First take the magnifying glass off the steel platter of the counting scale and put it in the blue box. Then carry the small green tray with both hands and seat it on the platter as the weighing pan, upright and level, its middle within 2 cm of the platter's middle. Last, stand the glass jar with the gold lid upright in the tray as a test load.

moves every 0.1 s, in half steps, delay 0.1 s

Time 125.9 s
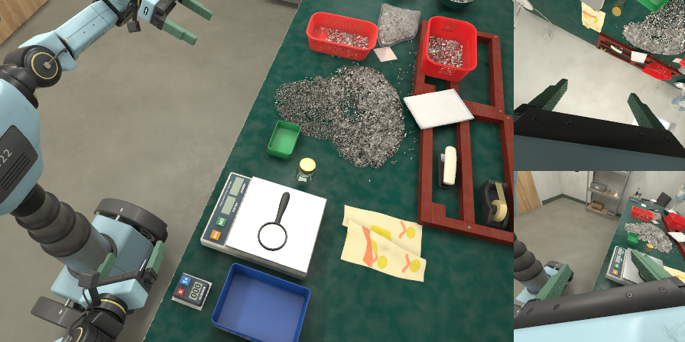C559 R442679310507542590592462510110e374693248 L473631424587541473521518596110e403662488

hold
L502500501
L507502504493498503500
L517504511487494505500e509512494
L528508516479490510500e513516492
L539512521471486514500e518518488
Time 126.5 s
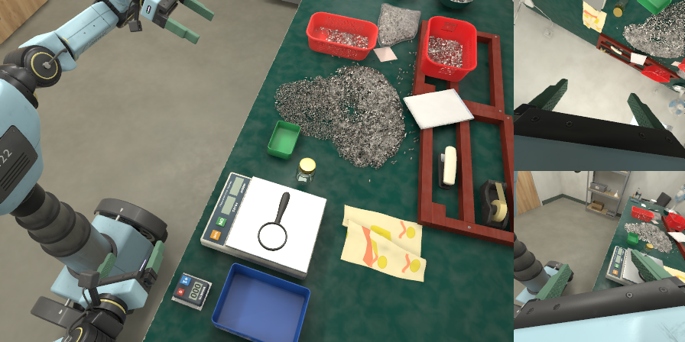C559 R442679310507542590592462510110e374693248 L475632426587541473519523595110e404663488

L550518526463484519500e524524482
L560526526457482524500e529528479
L569536520454480529500e539528471
L574544509452478532500e547528462
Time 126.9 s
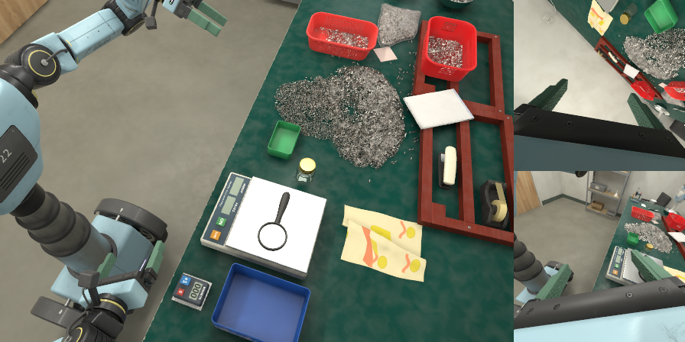C559 R442679310508542590592462510110e374693248 L485636431584546471503550587110e409668484

L580550496449476536500e556522453
L582556483451474540500
L584560465455474542500
L582558447458476544500e565498433
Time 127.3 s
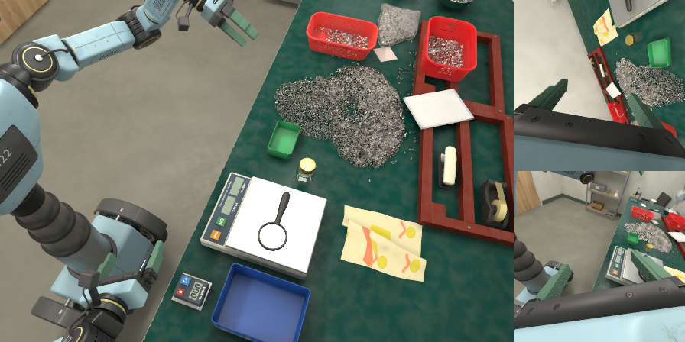C559 R442679310508542590592462510110e374693248 L502646431575556466472574561110e420673474

L573554431461476546500e561486431
L561548421466476547500e560478425
L550546408470476548500e559476417
L536540401475480548500e552474412
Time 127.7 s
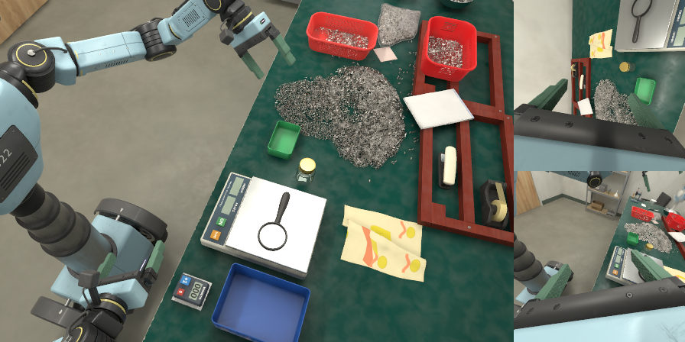C559 R442679310508542590592462510110e374693248 L518658417560569459438572530110e434671459

L522536392476482549500e546472408
L510528393480482547500e538466412
L502522397487482544500e528462415
L495514407493482539500e522460421
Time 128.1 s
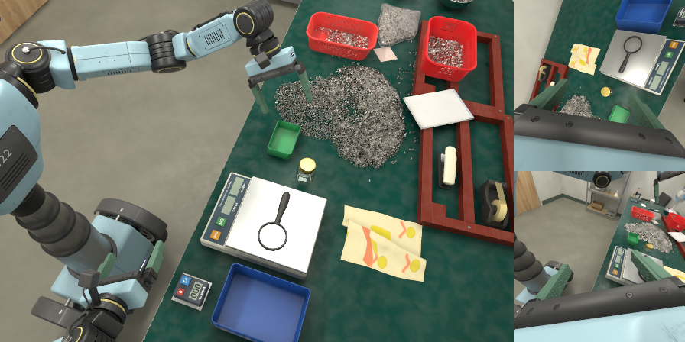C559 R442679310507542590592462510110e374693248 L524666394538579453412547508110e444664439

L488508414495482535500e517462425
L485502422498484532500e511462430
L483500436501486527500e505460438
L484498448504486522500e498466450
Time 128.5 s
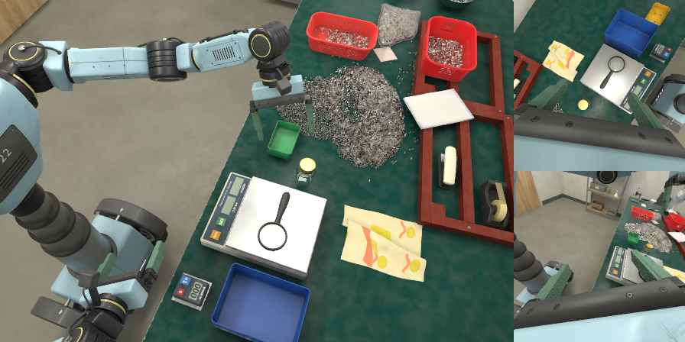C559 R442679310507542590592462510110e374693248 L522668376521586453402521495110e448656422

L485496458505488518500
L487496469504490512500
L490496479502494508500
L495498489501496506500
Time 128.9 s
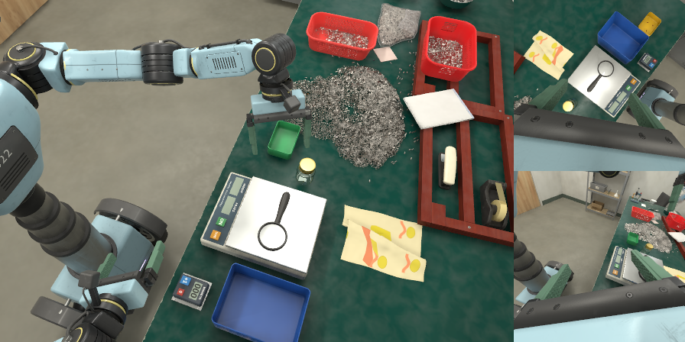C559 R442679310507542590592462510110e374693248 L519668366513589457401507486110e448649413

hold
hold
hold
hold
R500506500 L500506500
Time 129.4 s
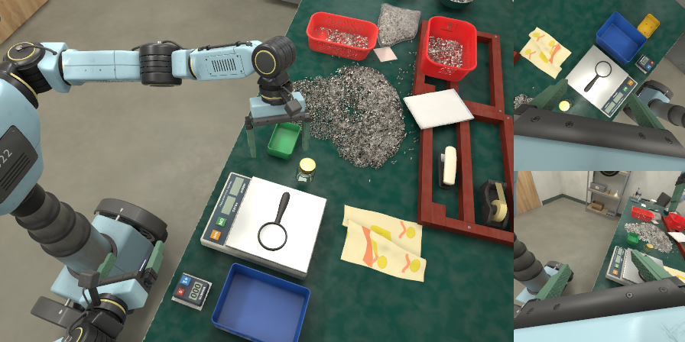C559 R442679310507542590592462510110e374693248 L518667365511590457401505484110e448648411

R500514500e500514500 L500514500e501514503
R500524500e500526500 L500526500e501524503
R500534500e500534500 L500534500e500534500
R500540500e500538500 L500540500e501542503
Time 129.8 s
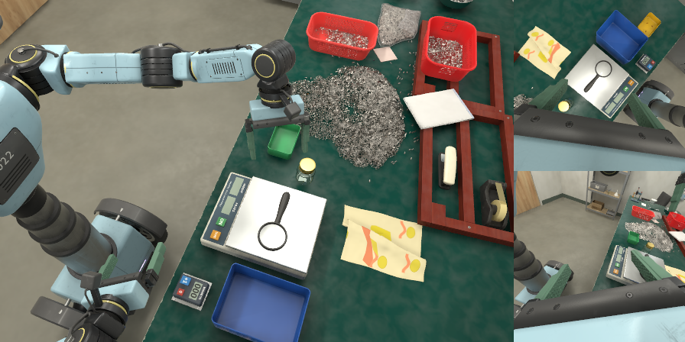C559 R442683310507542590592462510110e374696248 L518671365511590457401505484110e448651411

R500550500e497544501 L500550500e502550504
R500546500e497542501 L502546501e501546503
R500540500e500538500 L500540500e500540500
R500538500e500538500 L498538499e500538500
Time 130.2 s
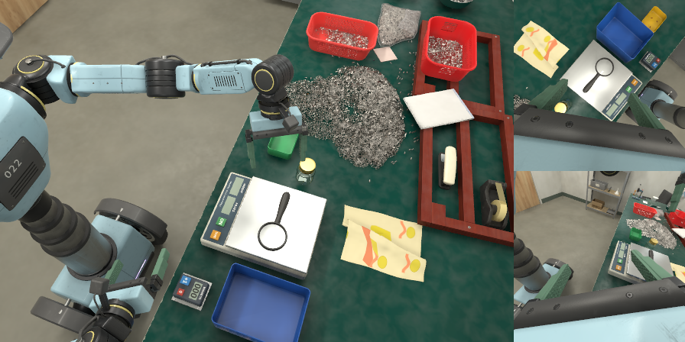C559 R442692310507542590592462510110e373705248 L518680365511590457401505484110e448661412

R500538500e500538500 L498538499e500538500
R500538500e500538500 L500538500e500538500
R500538500e500538500 L500538500e500538500
R500536500e500538500 L500538500e500536500
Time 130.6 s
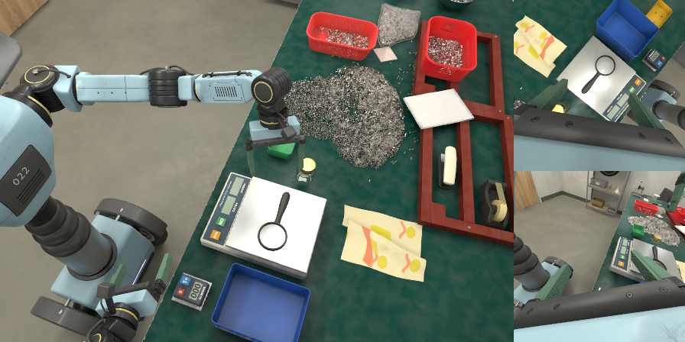C559 R442701310507542590592462510110e373714248 L518689365511590457401505484110e448669412

R500536500e501538498 L500536500e500536500
R500540500e500540500 L500540500e500540500
R500540500e500540500 L500540500e500540500
R500542500e500542500 L500542500e500542500
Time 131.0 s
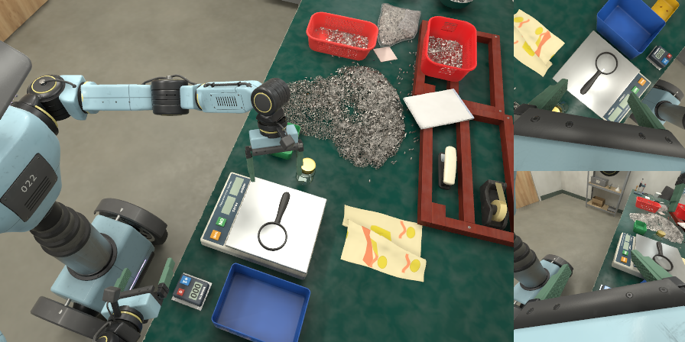C559 R442709310507542590592462510110e373722248 L518697365511590457401505484110e448678412

R500542500e500542500 L500542500e500542500
R500542500e500542500 L500542500e500542500
R500540500e500542500 L500540500e500540500
R500540500e500542500 L500540500e499540497
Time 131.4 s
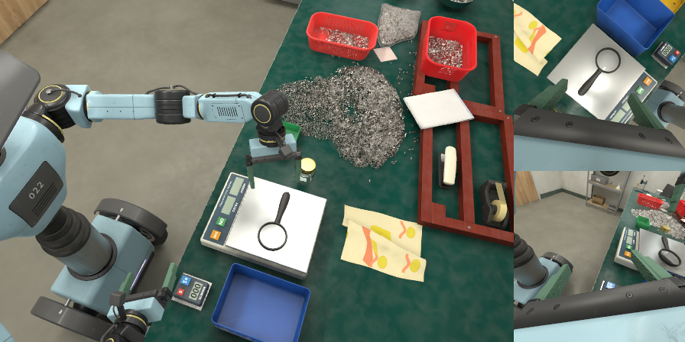C559 R442718310507542590592462510110e373731248 L518706365511590457401505484110e448687412

R500540500e500542500 L500540500e501542498
R500544500e500542500 L500542500e500544500
R500542500e500542500 L500542500e500542500
R500542500e500542500 L500542500e500540500
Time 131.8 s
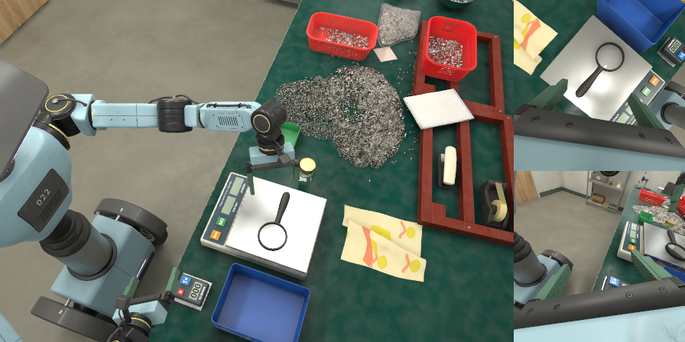C559 R442727310507542590592462510110e373740248 L518715365511590457401505484110e448696412

R500536500e501538498 L500538500e500538500
R500530500e503536499 L500532500e499532497
R500522500e503528499 L500522500e498522496
R500512500e503516499 L500510500e499512497
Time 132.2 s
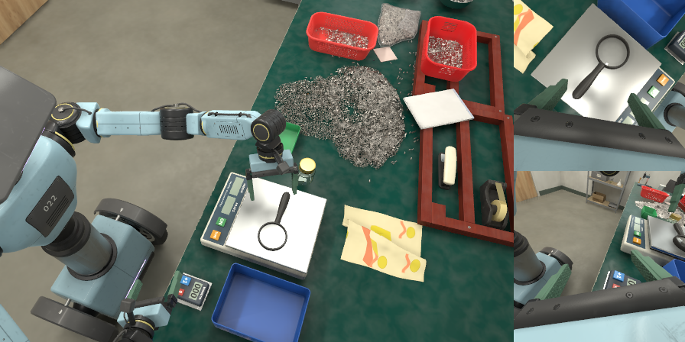C559 R442735310507542590592462510110e374749248 L518724365511590457401505484110e448704412

L500502500
hold
hold
hold
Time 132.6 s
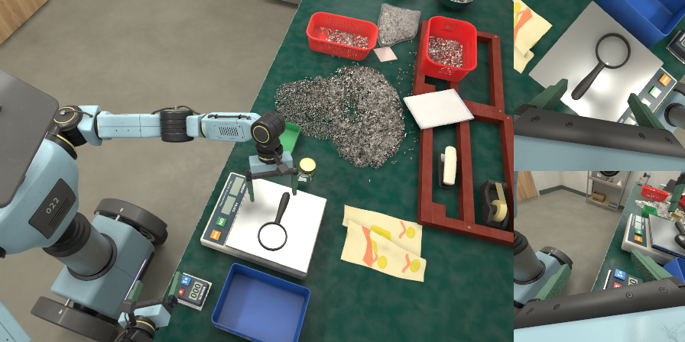C559 R442737310507542590592462510110e374751248 L518725365511590457401505484110e448705411

hold
L502514501502500501500
L503528502502500504500
L506542502501500506500
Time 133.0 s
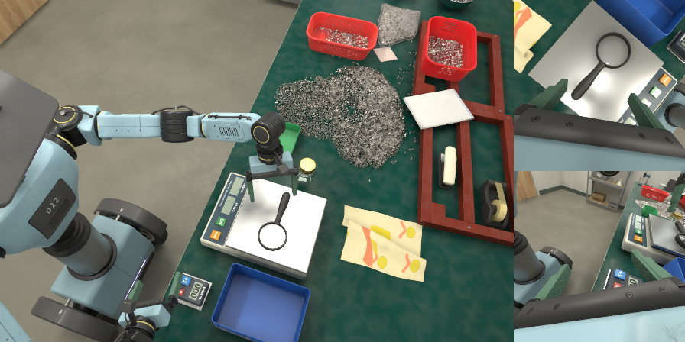C559 R442737310507542590592462510110e374751248 L518726365511590458401505484110e448706411

L506546502503500507500
L504538501501500506500
L503526499501500503500
L502516501
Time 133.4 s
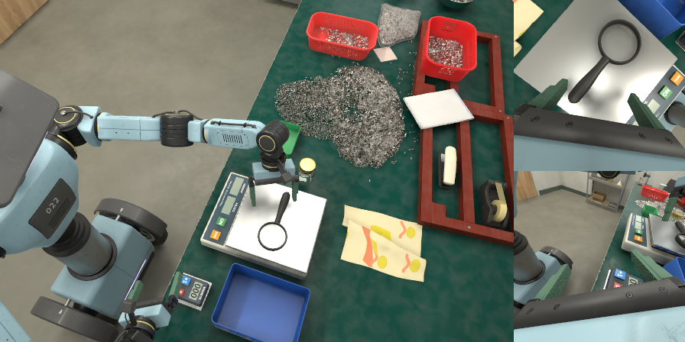C559 R442737310507542590592462510110e374751248 L519735365507591459401500485110e448707408

L502510501
hold
hold
L500500500500500500460
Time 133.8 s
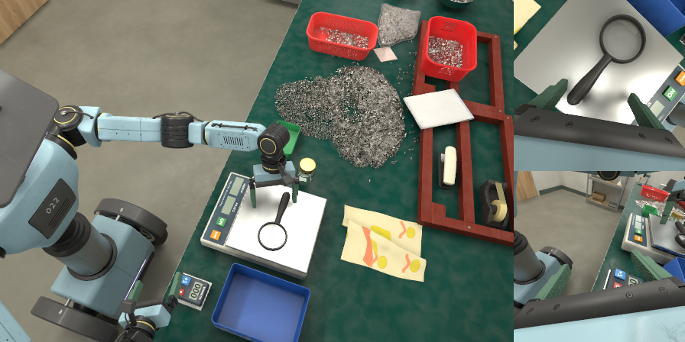C559 R442737310507542590592462510110e374751248 L520737365507591459401500484110e448708408

L500500500500500500460
L500500500500500500460
L500500500500500500460
L500500500500500500460
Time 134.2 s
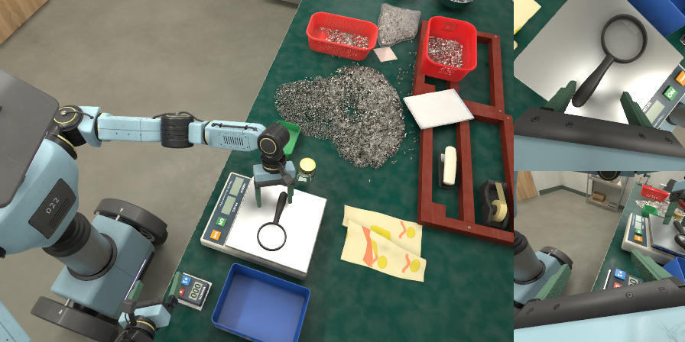C559 R442737310507542590592462510110e374751248 L520737365507591459401500484074e448708408

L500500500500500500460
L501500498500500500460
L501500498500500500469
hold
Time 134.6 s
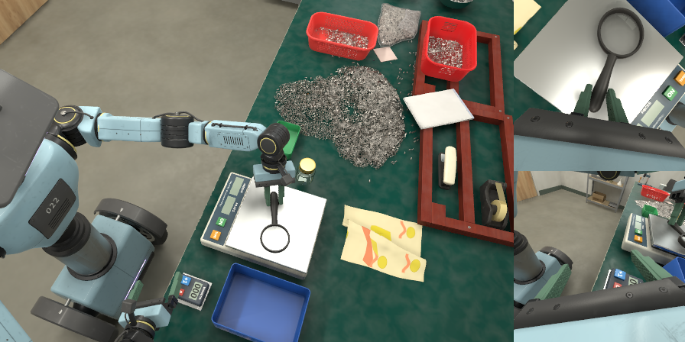C559 R442737310507542590592462510110e374751248 L520737365507591459401500484025e448708408

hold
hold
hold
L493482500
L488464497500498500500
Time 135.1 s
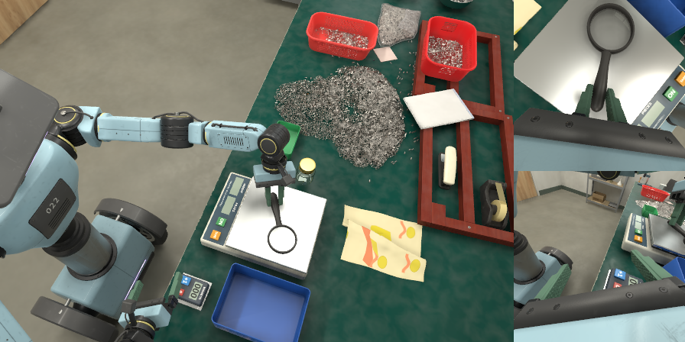C559 R442737310507542590592462510110e374751248 L520737365507591459401500484024e448708408

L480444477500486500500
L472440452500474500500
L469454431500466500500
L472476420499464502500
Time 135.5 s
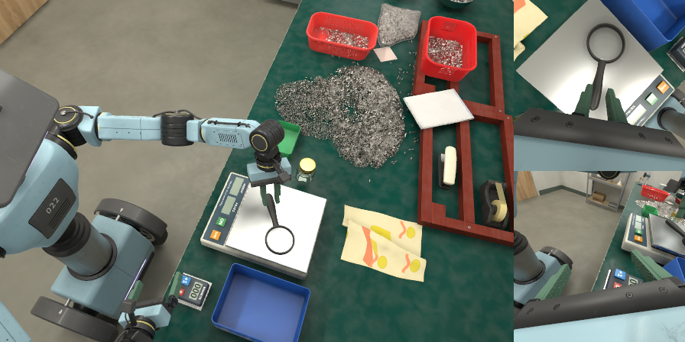C559 R442737310507542590592462510110e374751248 L516726360511591460403500474021e448708409

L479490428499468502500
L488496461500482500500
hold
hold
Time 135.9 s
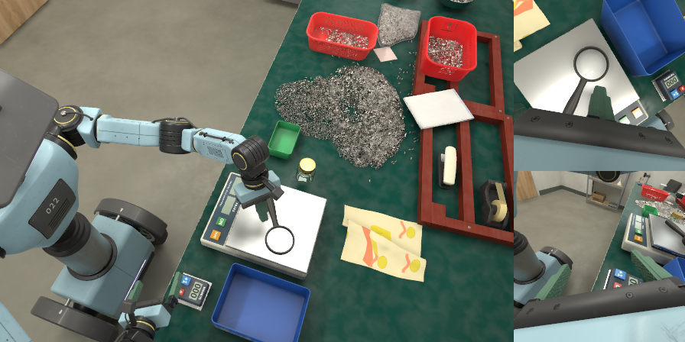C559 R442737310507542590592462510110e374751248 L511723346519591463411500454000e447709404

L503502514500504500540
L506506531502508501540
L514510558503516502540
L518518577503524502530
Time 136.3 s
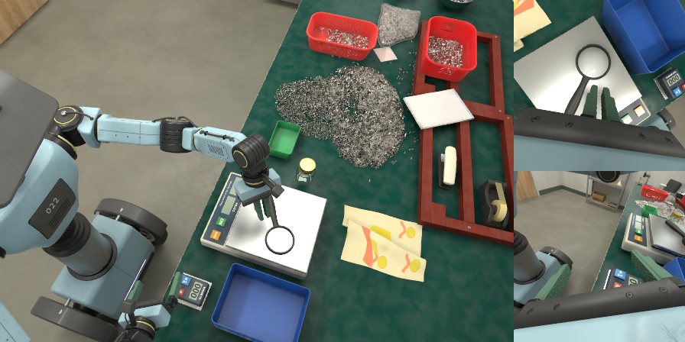C559 R442737310507542590592462510110e374751248 L512724349518591463410500457016e447710406

L517530582503528502500
L517544572504526501500
L510544538503518499500
L505540511502508501500
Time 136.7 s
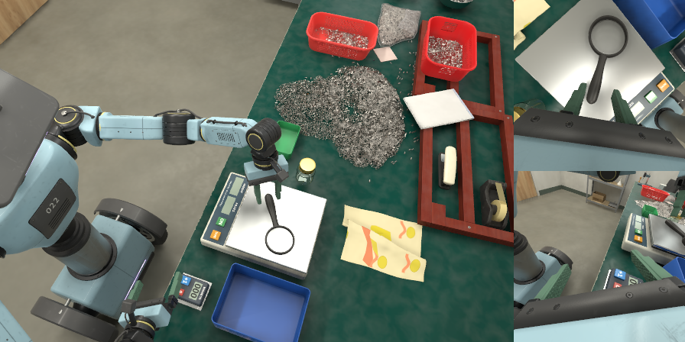C559 R442737310508542590592462510110e374751248 L515730365510592463403500474046e448711413

L501530498
L501524496
L501514498
L501508498
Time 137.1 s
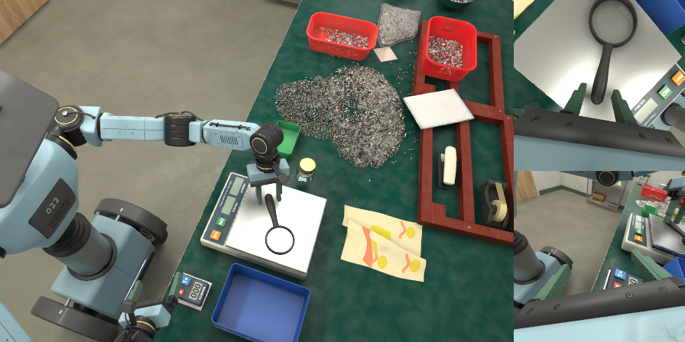C559 R442737310507542590592462510110e374751248 L516737367508593464403500478046e448714414

L501504498
hold
hold
L500500500500500500460
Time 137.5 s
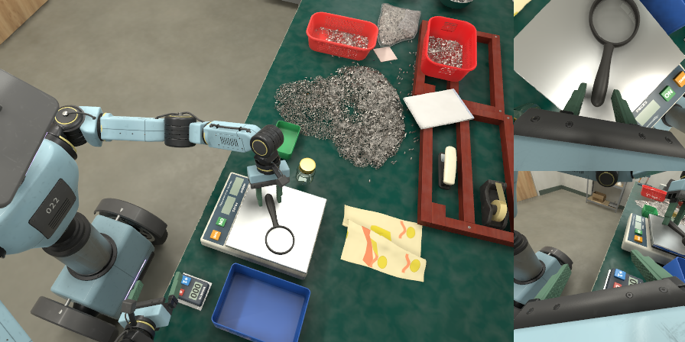C559 R442737310507542590592462510110e374751248 L516738366508593464403500477046e448715414

L500500500500500500460
L500500500500500500460
L500500500500500500471
hold
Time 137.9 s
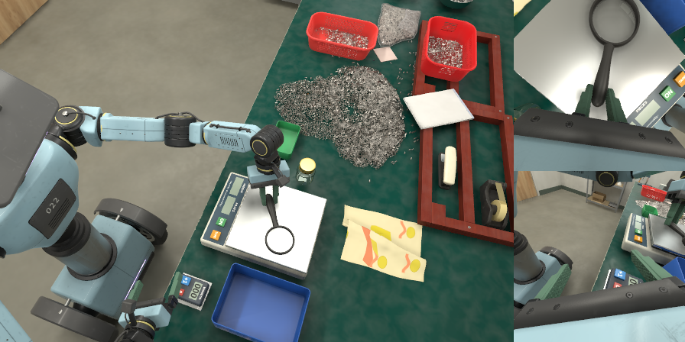C559 R442737310507542590592462510110e374751248 L516738366508593464403500478024e448715414

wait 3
L500494500
L498484499
L496464492498496499500
L491450484498490499500
L485444461498480499500
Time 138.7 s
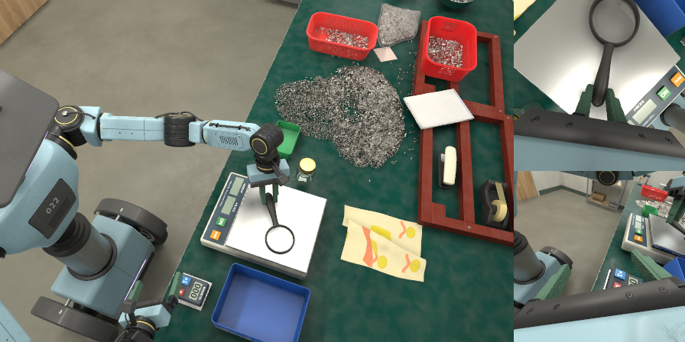C559 R442737310507542590592462510110e374751248 L516735366509593464403500476024e448713413

L479452435499470502500
L478468422499466502500
L478482422498466499500
L478492425498464499500
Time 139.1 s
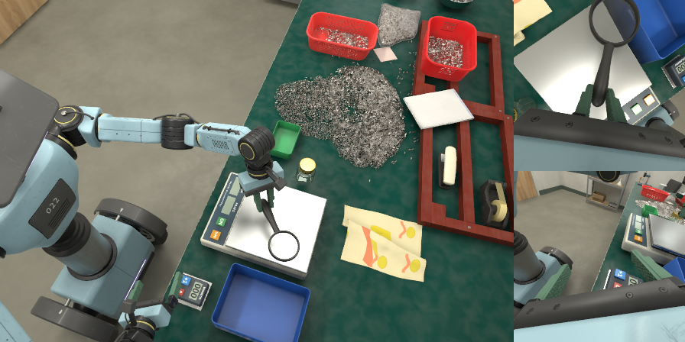C559 R442737310507542590592462510110e374751248 L512725354515593466410499457024e448710407

L479494428497464501500
L478496429497466501500
L478496429498466499500e489490459
L479498428498464499500e486486452
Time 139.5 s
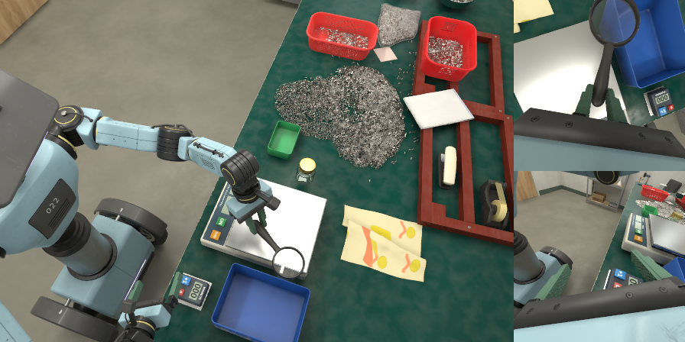C559 R442737310507542590592462510110e374751248 L507723338524592470424498435024e446710397

L477498427497464501500
L475500423497464501500
L476504421498466499500
L477508427498472499500
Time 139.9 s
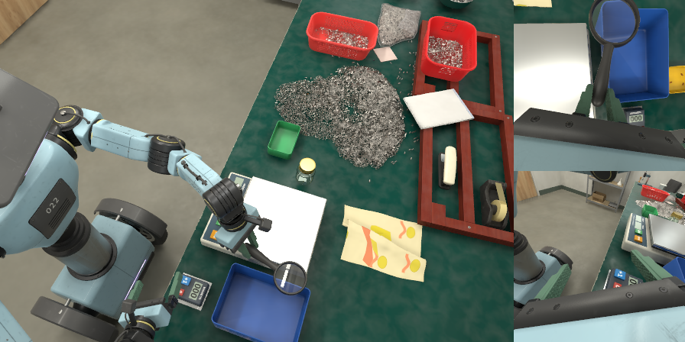C559 R442737310507542590592462510110e374751248 L502723322530592477445497417024e442706385

L479512438498480499500
L488516461498488499500
L495516479
L500512493
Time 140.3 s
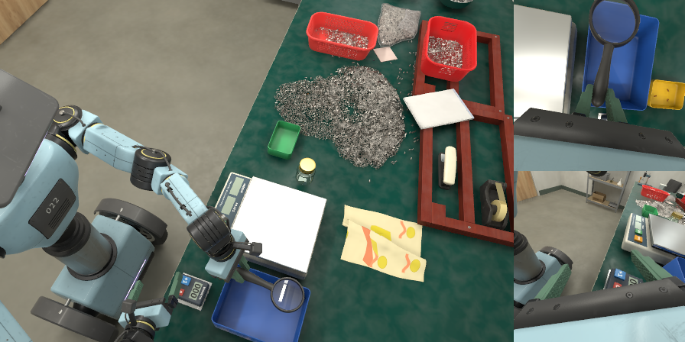C559 R442737310507542590592462510110e374751248 L498726309534592481459497409024e434703372

hold
hold
L500498500501500498500
hold
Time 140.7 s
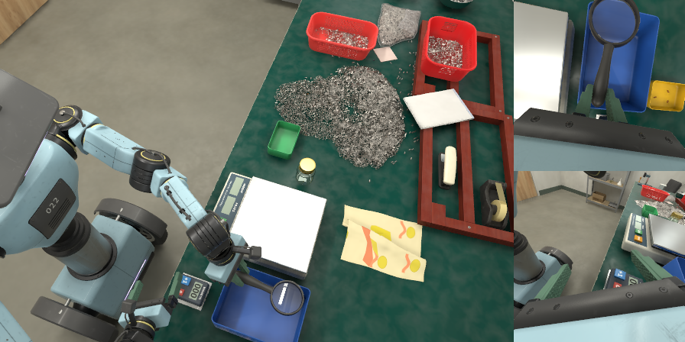C559 R442737310507542590592462510110e374751248 L498728308534592481459496409024e434703371

L500502500
L499514497500500500500
L499532494502500501500
L497556493504500505500
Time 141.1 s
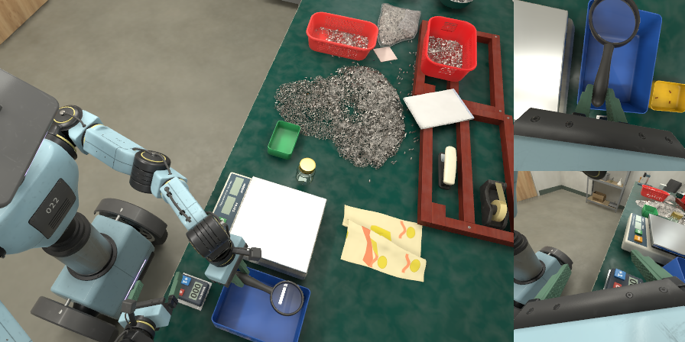C559 R442737310507542590592462510110e374751248 L498730307534592482460497409024e434704371

L496578495507500507500
L497582498507500507500
L497570498504500505500
L498548499
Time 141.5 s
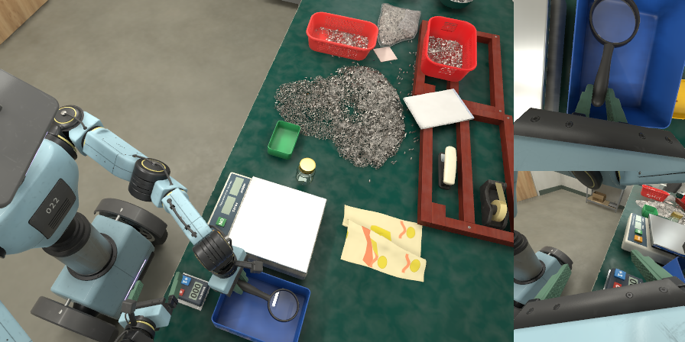C559 R442737310507542590592462510110e374751248 L497746306529595487460499408024e433710368

L500528500502500501500
L500516500
L499508497500500500513
L502506501
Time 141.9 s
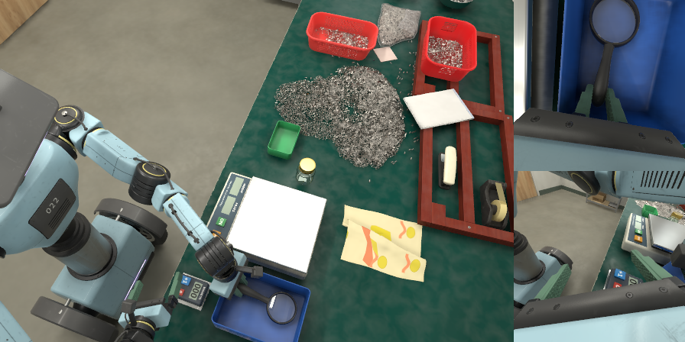C559 R442737310507542590592462510110e374751248 L497752306528595488460500409024e432713368

L502502501
hold
hold
hold
R502500508500502500460 L500480500
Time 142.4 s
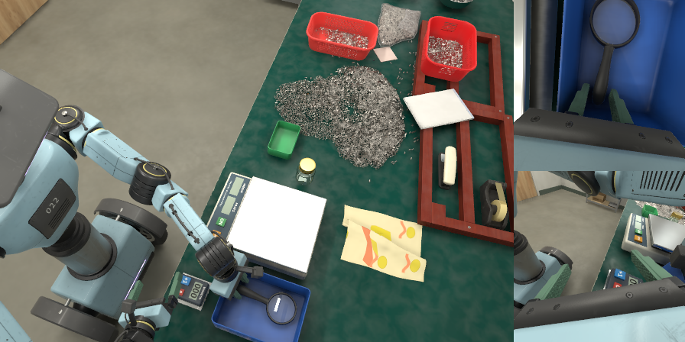C559 R442737310507542590592462510110e374751248 L497753306528595487460500408037e432714368

R505498518501502503460 L500458500498498496500
R508496532501504503460 L500428500497498493500
R512494542501506503460 L503408502497496491500
R513492552501508506460 L503394507496496488500
